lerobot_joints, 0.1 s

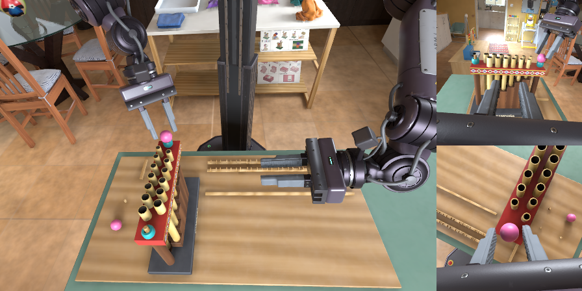R joints 77 26 -88 94 -62 -18 -79, 525 26 273, 27 33 -91, 77 -64 0, 38. L joints 53 57 -70 58 -41 68 -152, 576 287 297, 26 -95 -18, -97 -26 0, 28. Torso joints 909. Base. Camera 831 310 662, -59 -28 -76, -37 93 -5
{"right_j1.pos": 76.9, "right_j2.pos": 25.7, "right_j3.pos": -87.8, "right_j4.pos": 94.2, "right_j5.pos": -61.8, "right_j6.pos": -18.4, "right_j7.pos": -79.4, "right_grip.pos": 34, "left_j1.pos": 52.7, "left_j2.pos": 57.3, "left_j3.pos": -70.5, "left_j4.pos": 58.0, "left_j5.pos": -40.6, "left_j6.pos": 67.6, "left_j7.pos": -151.6, "left_grip.pos": 26, "t1.pos": 909.2, "forward.pos": 0.0, "left.pos": 0.0, "turn_left.pos": 0.0}

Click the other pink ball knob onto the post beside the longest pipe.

{"right_j1.pos": 78.9, "right_j2.pos": 26.5, "right_j3.pos": -86.1, "right_j4.pos": 96.4, "right_j5.pos": -65.0, "right_j6.pos": -17.1, "right_j7.pos": -77.0, "right_grip.pos": 34, "left_j1.pos": 52.7, "left_j2.pos": 57.4, "left_j3.pos": -70.4, "left_j4.pos": 58.1, "left_j5.pos": -40.6, "left_j6.pos": 67.5, "left_j7.pos": -151.6, "left_grip.pos": 26, "t1.pos": 909.2, "forward.pos": -0.1, "left.pos": -0.1, "turn_left.pos": 0.0}
